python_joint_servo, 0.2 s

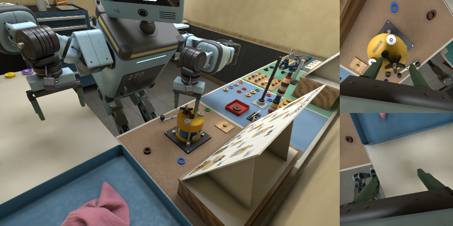R joints 68 128 -22 131 124 -82 20, 295 -439 211, 0 0 -100, 0 -100 0, 110. L joints 129 7 -81 93 -85 99 -155, 463 -38 140, 0 0 -100, -88 -48 0, 72. Torso joints 291. Base. Camera 862 -513 577, -57 55 -61, 66 75 6
right.servo_j([1.183, 2.234, -0.388, 2.285, 2.171, -1.430, 0.351])
right.gripper.move(0.110)
left.servo_j([2.250, 0.120, -1.417, 1.616, -1.481, 1.732, -2.707])
left.gripper.move(0.072)
torso.move(0.291)
base.move(0.000, 0.000, 0.000)

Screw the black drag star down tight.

left.servo_j([2.255, 0.118, -1.421, 1.611, -1.477, 1.727, -2.446])
